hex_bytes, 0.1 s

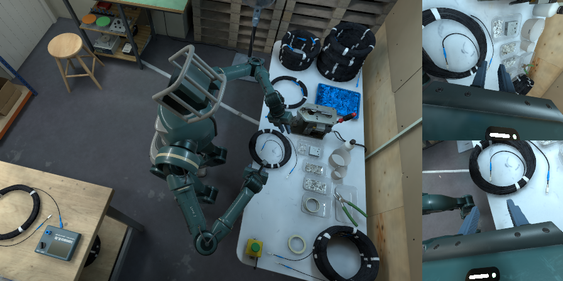R 224 1192 436, 23 75 62, 94 -1 -33, 58. L 372 1118 610, 46 84 -30, 71 -55 -45, 24. Base. Camera 2053, 0 90 44, 100 0 0

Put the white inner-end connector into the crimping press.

74F87871472381C8EB7847BC6EE8A997B81E7D6C85800800800
